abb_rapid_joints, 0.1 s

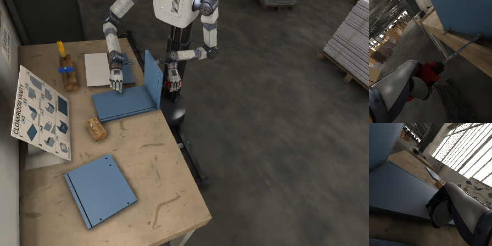R joints 40 28 -68 78 12 -15 40, 633 -30 876, 38 29 -88, 71 52 47, 0, tips 21 44 80, 17 47 124, 6 44 75, -10 41 66, -23 39 60. L joints -16 14 -33 115 -44 -85 84, 361 190 817, 16 8 -98, -68 -72 -17, 2, tips 15 -36 122, 21 -61 123, 5 -46 120, -12 -55 122, -28 -61 108. Torso joints 810. Base. Camera 1457 639 1888, -63 -17 -76, -44 88 16
T_ROB_R: MoveAbsJ [40.3,27.8,-68.0,78.3,12.2,-15.2,40.4], vmax, fine, tool0;
T_ROB_R: g_MoveTo 0.0;
T_ROB_R: Set_thumb [21.3,43.9,80.3];
T_ROB_R: Set_index [17.2,47.2,124.3];
T_ROB_R: Set_middle [6.0,43.9,74.6];
T_ROB_R: Set_ring [-9.8,40.6,66.2];
T_ROB_R: Set_little [-22.7,38.9,59.7];
T_ROB_L: MoveAbsJ [-16.3,14.0,-33.4,115.2,-43.7,-84.9,83.9], vmax, fine, tool0;
T_ROB_L: g_MoveTo 2.0;
T_ROB_L: Set_thumb [15.1,-36.3,121.9];
T_ROB_L: Set_index [20.8,-60.6,123.4];
T_ROB_L: Set_middle [4.8,-45.9,120.2];
T_ROB_L: Set_ring [-12.4,-55.2,121.9];
T_ROB_L: Set_little [-27.8,-61.3,108.3];
Set_torso [810.4];
Set_base [0.0,0.0,0.0];

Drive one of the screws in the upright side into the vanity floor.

T_ROB_R: MoveAbsJ [40.4,26.7,-69.5,74.6,12.7,-14.5,40.1], vmax, fine, tool0;
T_ROB_R: Set_thumb [22.0,44.5,80.7];
T_ROB_R: Set_index [18.2,37.2,120.2];
T_ROB_R: Set_middle [5.9,43.2,74.6];
T_ROB_R: Set_ring [-9.8,40.1,66.8];
T_ROB_R: Set_little [-22.6,38.9,59.6];
T_ROB_L: MoveAbsJ [-15.1,13.3,-33.6,114.3,-43.9,-85.3,83.2], vmax, fine, tool0;
T_ROB_L: g_MoveTo 0.0;
T_ROB_L: Set_thumb [18.0,-57.3,113.8];
T_ROB_L: Set_index [20.6,-49.7,120.3];
T_ROB_L: Set_middle [4.9,-44.0,118.7];
T_ROB_L: Set_ring [-12.4,-55.5,121.9];
T_ROB_L: Set_little [-25.8,-57.8,107.6];
Set_torso [809.4];
